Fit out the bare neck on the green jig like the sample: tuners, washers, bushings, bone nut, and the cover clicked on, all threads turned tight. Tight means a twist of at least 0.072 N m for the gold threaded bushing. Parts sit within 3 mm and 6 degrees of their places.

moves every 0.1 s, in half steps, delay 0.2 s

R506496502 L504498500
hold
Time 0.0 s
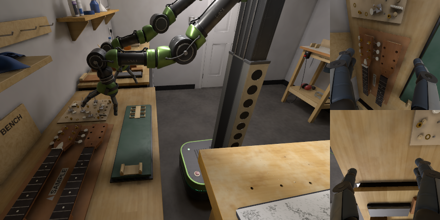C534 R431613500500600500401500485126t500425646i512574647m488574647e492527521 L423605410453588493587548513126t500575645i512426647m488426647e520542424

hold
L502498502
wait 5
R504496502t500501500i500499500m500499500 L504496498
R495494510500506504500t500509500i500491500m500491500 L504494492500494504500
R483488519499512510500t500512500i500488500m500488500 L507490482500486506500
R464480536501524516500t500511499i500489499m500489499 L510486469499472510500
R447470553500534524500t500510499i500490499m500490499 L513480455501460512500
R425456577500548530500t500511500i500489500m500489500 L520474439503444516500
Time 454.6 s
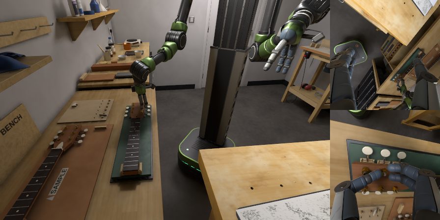C534 R467627445508599488553485417012t500485630i512514630m488515631e517550509 L601553393477596483423471443126t500575645i512426647m488426647e631561478

R492498507500340502500
R492498505500340502500
R492498503500342502500
R492498501500350502500
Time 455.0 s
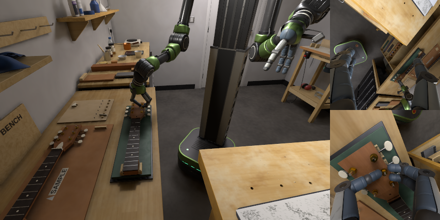C534 R466627446515599497596485477012t500485630i512514630m488515631e521553514 L601553393477596483423471443126t500575645i512426647m488426647e631561478

R490500499498370502500
R492504501498398502500t500504500i500496500m500496500
R494502500498434502500t500505500i500495500m500495500
Rt500505500m500495500
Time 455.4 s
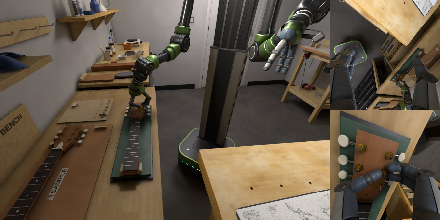C534 R465627446513599509584485552011t500485630i512513630m488514631e523555520 L601553393477596483423471443126t500575645i512426647m488426647e631561478

R500500502498488502500t500505500i500495500m500495500
R502500502498504500500t500500499i500495500m500500499
R502500504500532500500t500501499i500501500m500498499
R504500506500562500500t500504498i500500499m500496498
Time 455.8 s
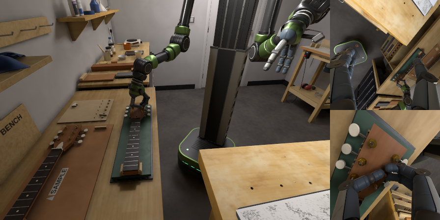C534 R464627446510599510571486569002t500490630i512508630m488511632e523556521 L601553393477596483423471443126t500575645i512426647m488426647e631561478

R506498506500598500500t500505498i500499499m500495498
R508500504500622500500t500505497
R508500504500638500500t500505497i500498499m500495497
R508500502502646502500t500506497m500494497
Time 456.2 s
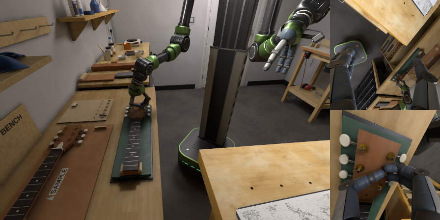C534 R465627447514599505593485532001t500491629i512506630m488511632e523555520 L601553393477596483423471443126t500575645i512426647m488426647e631561478

R508500501502648502500i500499499
R508500499502650502500t500506496i500498499m500493496
R508500497502648502500
R506498496502648502500
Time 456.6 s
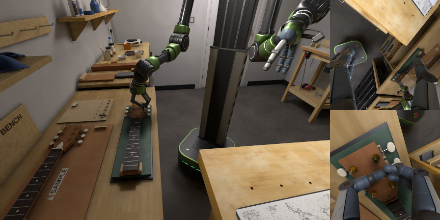C534 R466627446513599493588485456000t500491629i512505629m488511632e521553514 L601553394477596483423471443126t500575645i512426647m488426647e631561478

R504498494502648500500
R502498494502650500500
R500498494500650498500
R500498494500648498500
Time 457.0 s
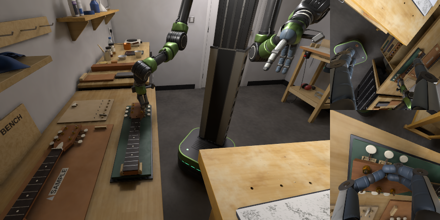C534 R467627445505599487539486409000t500492629i512504628m488512632e517550508 L601553393477596483423471443126t500575645i512426647m488426647e631561478

R498498494500648498500t500506497m500491495
R496498496500648498500
R494498496500648498500
R494498498500648498500
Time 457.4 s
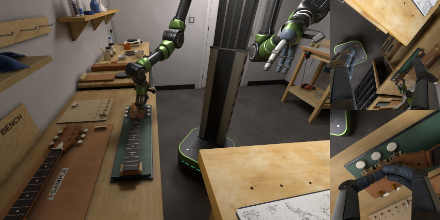C534 R467627444492599487452485414000t500492629i512504628m488512632e511545503 L601553393477596483423471443126t500575645i512426647m488426647e631561478

R492498499500650498500
R492500501498650498500
R492500501498650498500
R492500503496650498500
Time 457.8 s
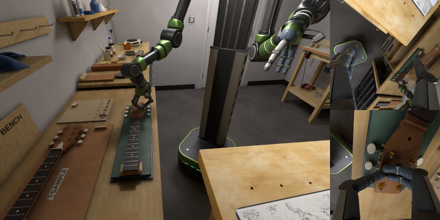C534 R466627443486599496407485465000t500492629i512504628m488512632e509545504 L601553393477596483423471443126t500575645i512426647m488426647e631561478

R492500505496650500500
R494500508496642500500t500505498m500491494
R496500506496604500500
R498500506496562498500
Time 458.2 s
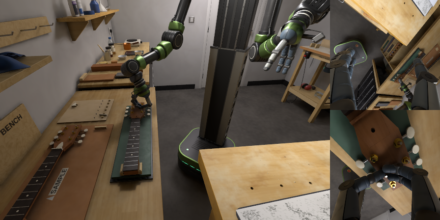C534 R464627443487599509416485552000t500492629i512504628m488511632e512550512 L601553393477596483423471443126t500575645i512426647m488426647e631561478

hold
R500500504
hold
hold
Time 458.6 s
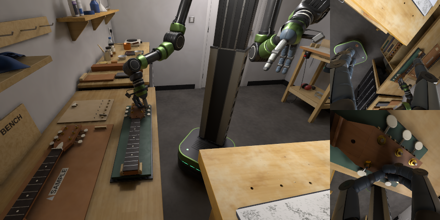C534 R464627444491599511432486572000t500492629i512504628m488511632e513551514 L601553393477596483423471443126t500575645i512426647m488426647e631561478

R498500506500544502500
R498500508500588502500
R497500510500624502500
R497500512498634502500
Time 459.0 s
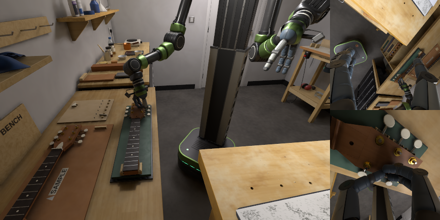C534 R464627444492599512440486579000t500492629i512504628m488511632e514551515 L601553393477596483423471443126t500575645i512426647m488426647e631561478

R499500510498620502500
R501500508498598502500t500504499m500493496
R502502506498562502500t500502499m500498499
R502500506498526500500t500499500i500501500m500501500
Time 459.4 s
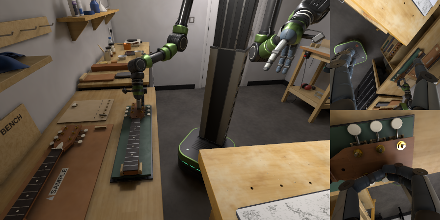C534 R464627445501599515503485599000t500491629i512504628m488511631e519554519 L601553393477596483423471443126t500575645i512426647m488426647e631561478

R502498504498478500500t500498499i500503500m500503500
R500496500500436500500t500497500i500504500m500505500
R500496498500396500500t500496500i500505500m500505500
R502496494500368500500m500502500
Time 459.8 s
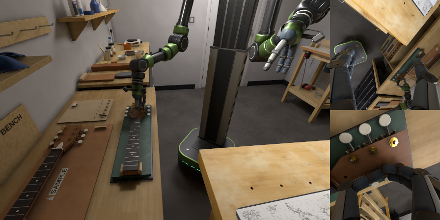C534 R464627446502599514515485598003t500489629i512505628m488512631e520555520 L601553393477596483423471443126t500575645i512426647m488426647e631561478

R502496492498350500500t500497500
R504496492498342498500
R506496492498340498500t500499500
R508496495498340498500i500503501m500499500
